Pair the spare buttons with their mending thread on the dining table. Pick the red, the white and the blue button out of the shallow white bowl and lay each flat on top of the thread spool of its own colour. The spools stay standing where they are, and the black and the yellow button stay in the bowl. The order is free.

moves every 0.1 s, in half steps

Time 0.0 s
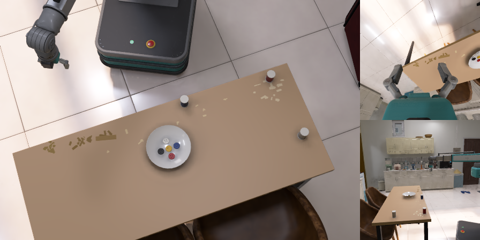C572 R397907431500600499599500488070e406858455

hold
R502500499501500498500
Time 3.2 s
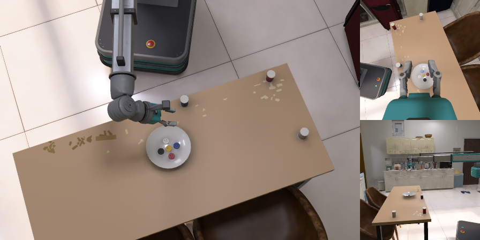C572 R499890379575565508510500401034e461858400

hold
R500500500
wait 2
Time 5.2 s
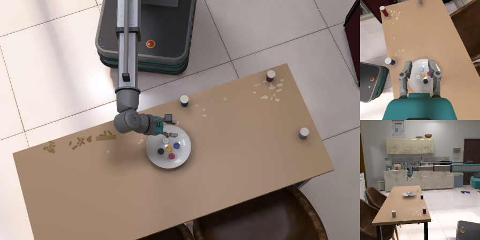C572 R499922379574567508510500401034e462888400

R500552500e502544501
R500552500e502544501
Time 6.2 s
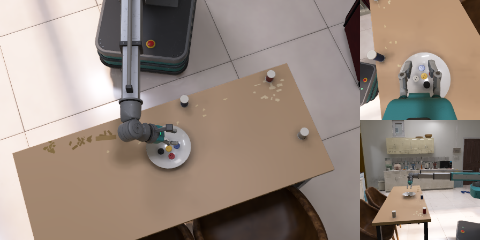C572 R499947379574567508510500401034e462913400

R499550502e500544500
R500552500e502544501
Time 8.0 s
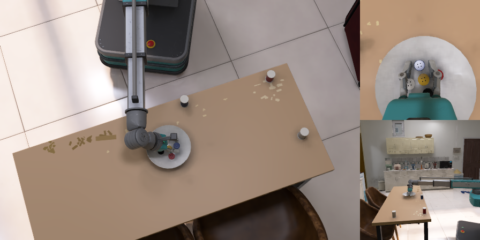C572 R501971378569572507510500401034e465936399

R502506501500500506500
R500504500
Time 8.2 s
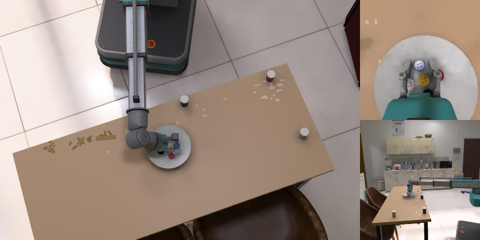C572 R501972378568573507510500401034e466936399

R500502500499500502500
hold
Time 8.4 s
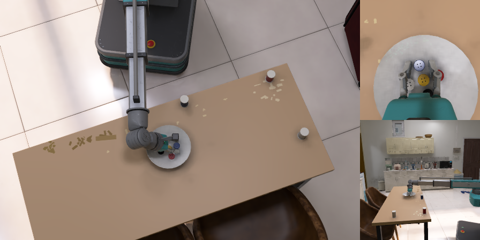C572 R501972378567574507510500401034e466936399

R499500502500500500488
hold
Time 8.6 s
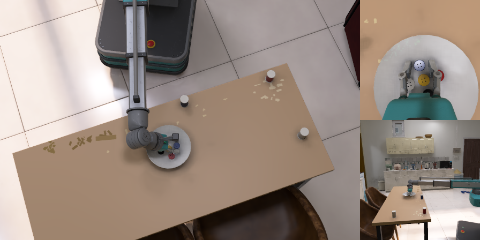C572 R501972378567574507510500401033e466936399

R500500500
hold
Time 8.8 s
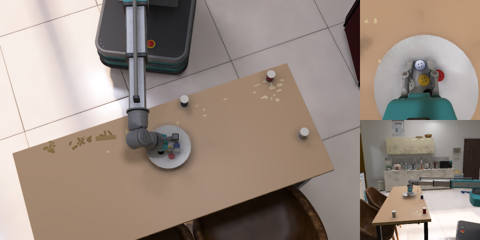C572 R501972378567574507510500401024e466936399

hold
R500500500500500500495
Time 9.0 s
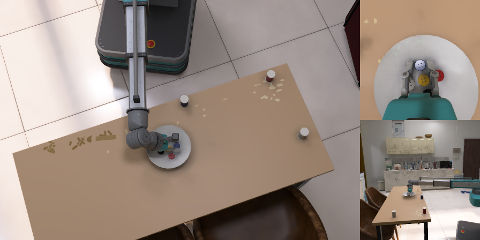C572 R501972378567574507510500401024e466936399

hold
hold
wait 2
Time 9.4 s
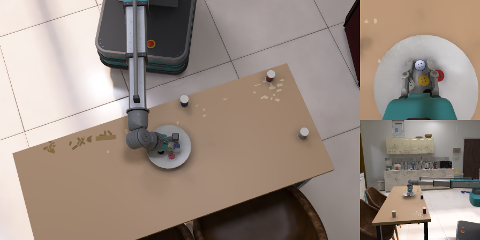C572 R501972378567574507510500401024e466936399

R500496500
R500482500e499482502
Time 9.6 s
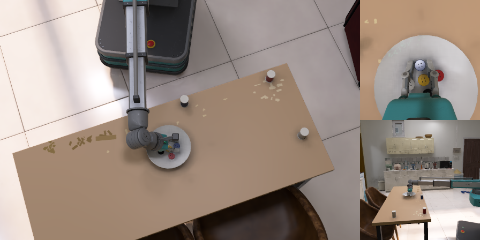C572 R501972378567574507510500401024e466936399

R500464500e499466502
R500452500e498456501
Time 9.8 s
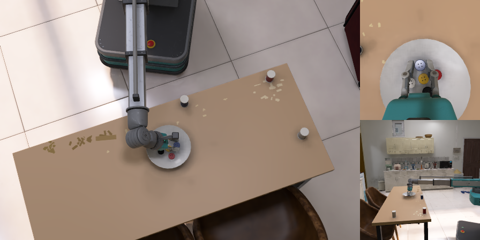C572 R501967378567574507510500401024e466932399

R500450500e498454501
R500458500e499458502
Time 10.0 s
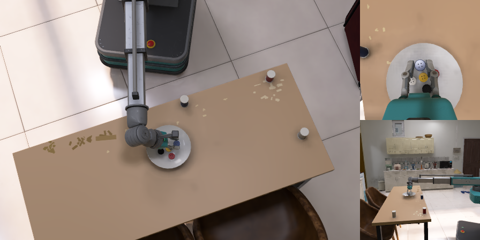C572 R501962378567573507510500401024e466927399

R499472502e499472502
R500488500
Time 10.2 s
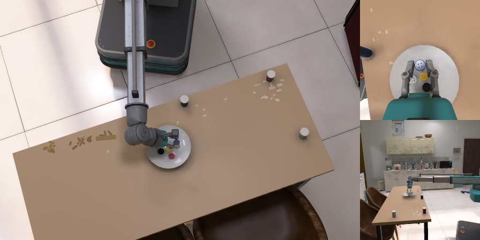C572 R501959378567574507510500401024e466923399

R500498500
hold
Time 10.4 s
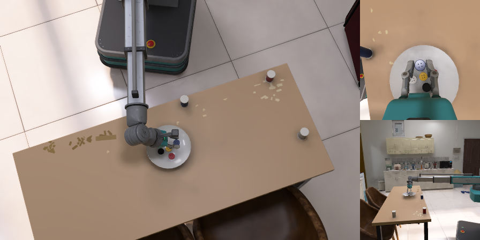C572 R501959378567573507510500401024e466923399

hold
R501498504501504498500
R500494508501506498500
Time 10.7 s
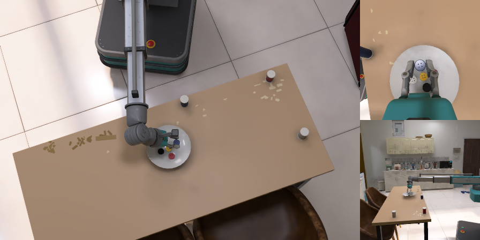C572 R501959378568573507509500400024e466923400

R499490516500510494500
R501488525499516489500
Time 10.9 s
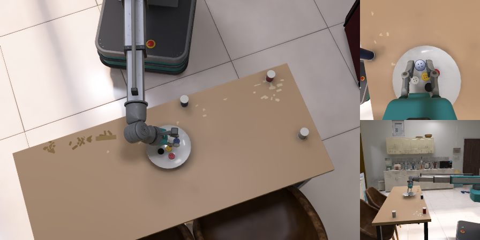C572 R501958380569572504506500400024e465923402

R502488538499524487500
R501486546499530487500
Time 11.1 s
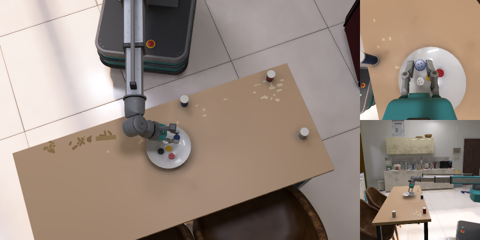C572 R501957383573569498497500400024e464923409

R503486553499534489500
R505488556498536493500
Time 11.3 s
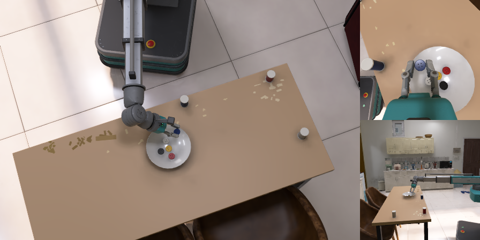C572 R501956389575566489485500401024e463923419

R504492557499536496500
R504498557499536498500
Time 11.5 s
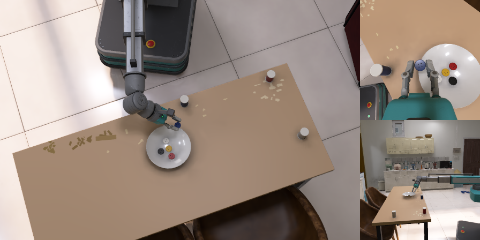C572 R501955394574565481475500403024e464923431

R504500557500536500500
R504500557500536500500
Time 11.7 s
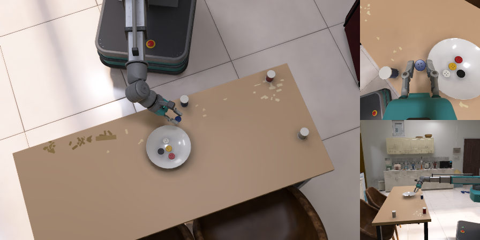C572 R502955401570564468459500409024e465923442

R504500557500536500500
R504500557499538502500
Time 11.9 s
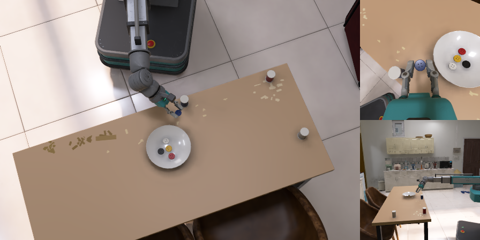C572 R502955408565564459447500415024e468923452

R504500557499538502500
R504500557500536500500
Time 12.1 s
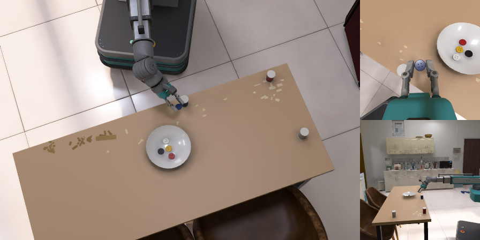C572 R502954414558564450435500424024e471923463

R505502556500534500500
R503502553500534500500
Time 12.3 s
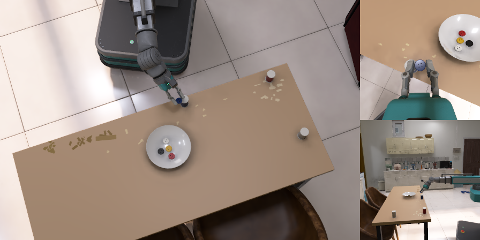C572 R503955420551564443426500433024e474923472

R504500545500528500500
R503498534500522500500
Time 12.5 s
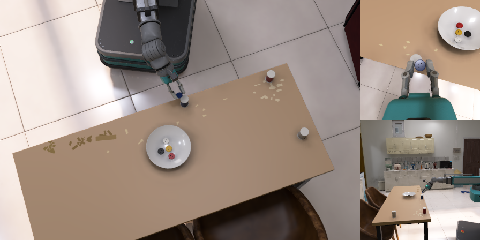C572 R503955425545564437419500442024e476923480

R502500523500516500500
R502500515500510500500
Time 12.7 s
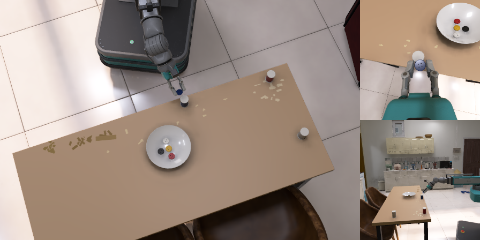C572 R503955428541564435416500446024e478923484

hold
hold
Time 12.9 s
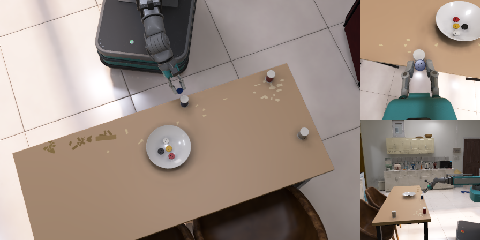C572 R503955429539564434414500449024e479923485

hold
R506502493502500501500
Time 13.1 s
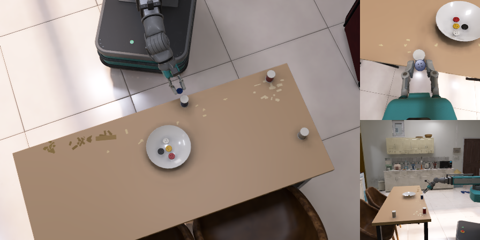C572 R503955429539564434414500449024e479923485

R511506484504500501500
R518512472507500504500
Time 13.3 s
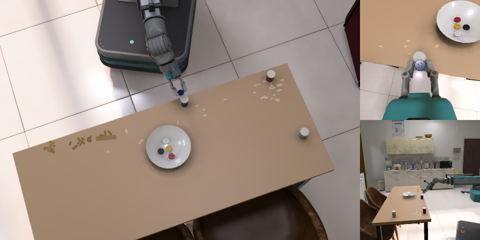C572 R505955427539566435414500449024e480923483

R522516469510500507500
R517516476510500507500
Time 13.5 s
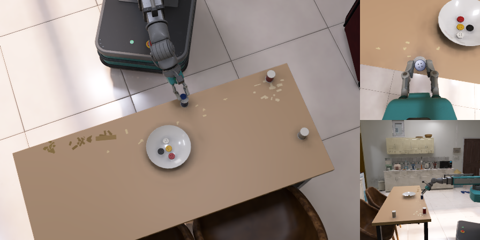C572 R507957424537568437414500449024e483923478

R508512488509500505500
R503508497507500504500
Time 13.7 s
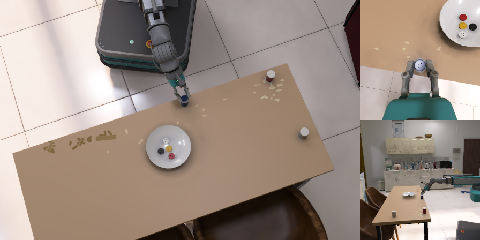C572 R508958422536572440414500449024e484923476

R502506499506500502510
R500502500
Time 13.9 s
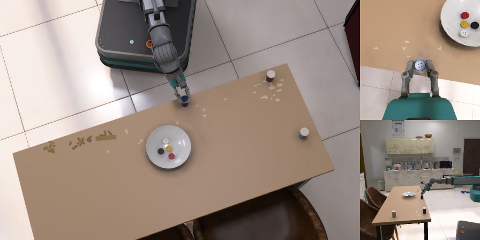C572 R508959422535573441414500449026e485923475

hold
hold
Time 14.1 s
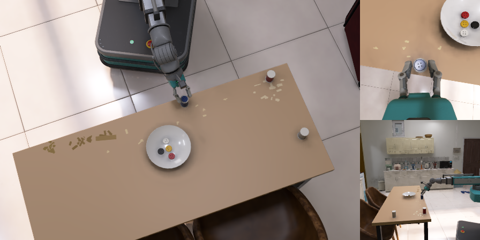C572 R508959422535573441414500449034e485923475

hold
hold
R500496500498500499500
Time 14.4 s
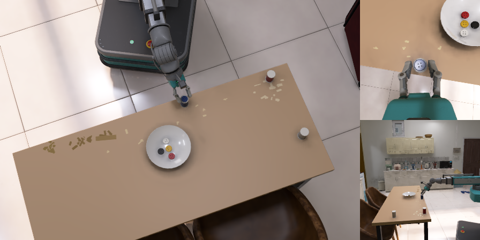C572 R508959422535573441414500449034e485923475

R499492498494500498500
R493486490489502495500
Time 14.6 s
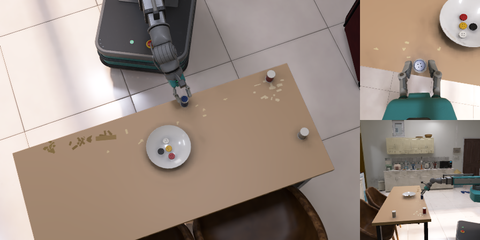C572 R508958422536571439414500449034e484923475

R488480478488504492500
R476480453488506492500
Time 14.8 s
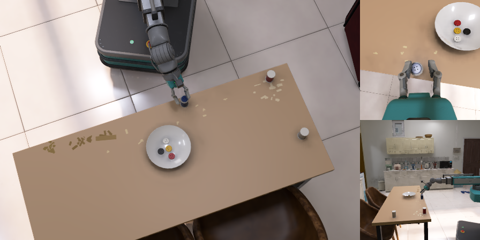C572 R506956419537567435413500451034e483923475

R466484430489510495500
R458492415494512498500
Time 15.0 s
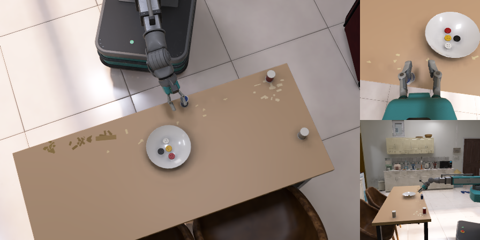C572 R502954410535564432411500454034e480923470

R457496411498512499500
R459502413502510501500
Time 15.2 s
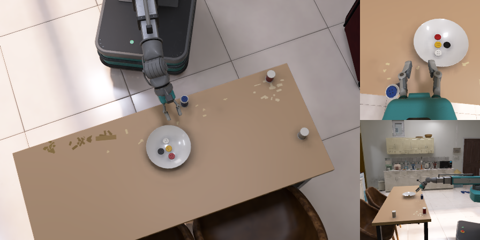C572 R498954400533564430409500458034e478923461

R461504420504510501500
R467504434503510503500
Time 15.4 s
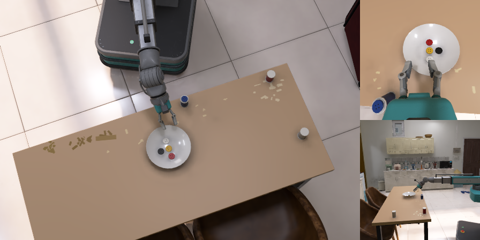C572 R494955392530565430408500461034e476923452

R475502449501508502500
R485500466
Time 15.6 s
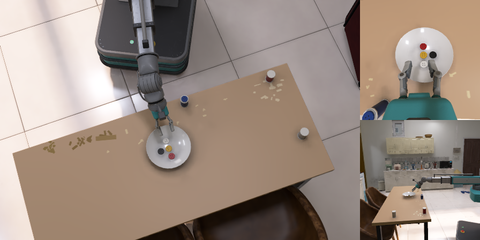C572 R492955388528565430407500463034e474923446

R490500478500502500500
R495498490
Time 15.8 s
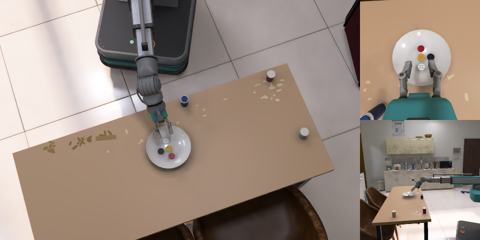C572 R490955385527565430407500464034e474923444

hold
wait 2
R500500500
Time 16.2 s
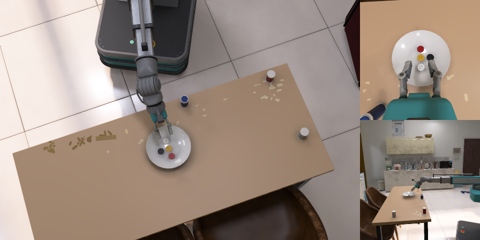C572 R490955385527565429407500464034e473923444

R500510500e500510500
R500526500e500528500
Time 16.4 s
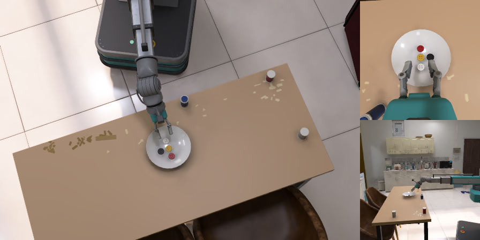C572 R490956385527565429407500464034e473924444

R500542500e501540498
R500548500e501544498
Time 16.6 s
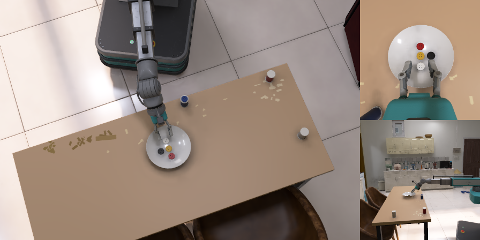C572 R490962385527566430407500464034e473928444

R500546500e500544500
R500534500e500536500
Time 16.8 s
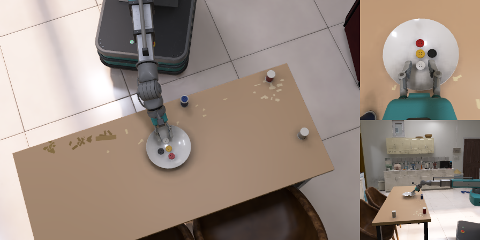C572 R490967385527565430407500464034e473933444

hold
hold
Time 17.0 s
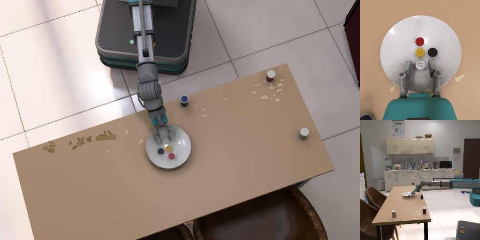C572 R490967385527565429407500464034e473936444

hold
hold
hold
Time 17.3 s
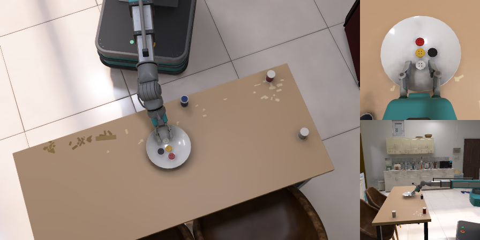C572 R490967385527565429407500464034e473935444

R501504498502500501500
R501508496506500502500
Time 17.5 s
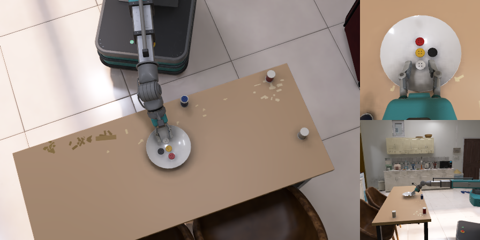C572 R490968384527566430407500464034e474935443

R501512496510500503500
R501514496512500503500
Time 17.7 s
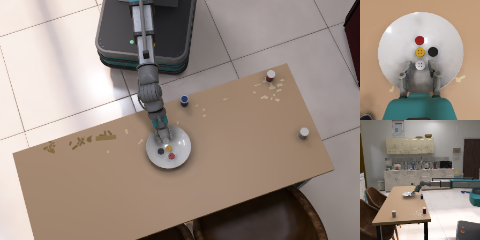C572 R491969384526569433407500464034e474935442

R501514496509500505500
R501512498509500505500
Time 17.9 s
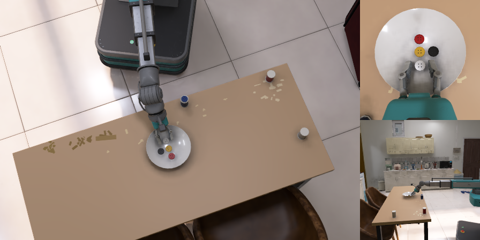C572 R491971384525572435407500464034e475935440

R500508500
R500504500504500501500
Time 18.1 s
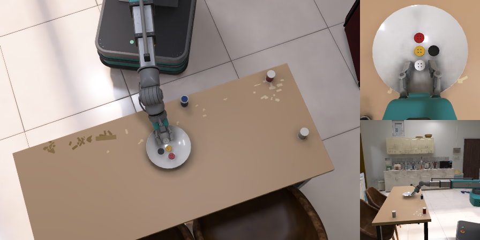C572 R491971384525573437407500464034e475936439

hold
hold
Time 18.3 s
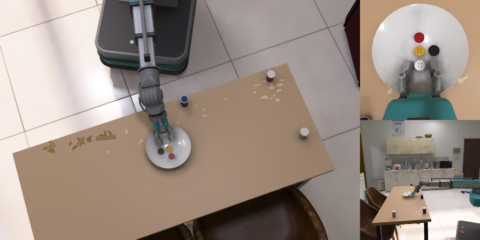C572 R491972384524574437407500464034e475936439

R500498500500500500488
hold
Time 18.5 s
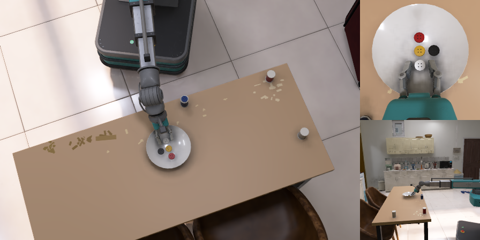C572 R491972384524574437407500464032e475936439

hold
hold
